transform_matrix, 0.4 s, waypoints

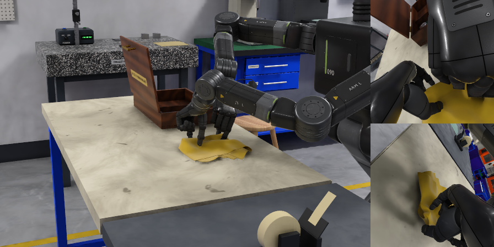R 428 -115 28, 27 -4 -96, 17 99 0, 23, tips 15 19 125, 15 71 127, 6 44 73, -10 40 63, -21 40 58. L 519 -115 27, 0 0 -100, -18 98 0, 24, tips 15 -19 124, 16 -72 126, 6 -45 71, -10 -40 63, -21 -40 56. Base. Camera 1103 1321 535, -34 -90 -28, -93 36 0
right matrix: -0.949 0.166 0.268 0.428 0.160 0.986 -0.043 -0.115 -0.272 0.002 -0.962 0.028; gripper: 0.023; thumb: 0.015 0.019 0.125; index: 0.015 0.071 0.127; middle: 0.006 0.044 0.073; ring: -0.010 0.040 0.063; little: -0.021 0.040 0.058
left matrix: -0.983 -0.183 0.001 0.519 -0.183 0.983 -0.001 -0.115 -0.001 -0.001 -1.000 0.027; gripper: 0.024; thumb: 0.015 -0.019 0.124; index: 0.016 -0.072 0.126; middle: 0.006 -0.045 0.071; ring: -0.010 -0.040 0.063; little: -0.021 -0.040 0.056
base: 0.000 0.000 0.000

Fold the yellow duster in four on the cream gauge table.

right matrix: -0.949 0.166 0.269 0.428 0.160 0.986 -0.045 -0.116 -0.272 0.000 -0.962 0.054; gripper: 0.032; thumb: 0.014 0.014 0.124; index: 0.015 0.080 0.125; ring: -0.010 0.040 0.066; little: -0.021 0.040 0.060
left matrix: -0.983 -0.183 0.001 0.519 -0.183 0.983 -0.002 -0.116 0.000 -0.002 -1.000 0.053; gripper: 0.032; thumb: 0.015 -0.014 0.124; index: 0.015 -0.079 0.125; middle: 0.006 -0.043 0.074; ring: -0.010 -0.040 0.065; little: -0.021 -0.040 0.059
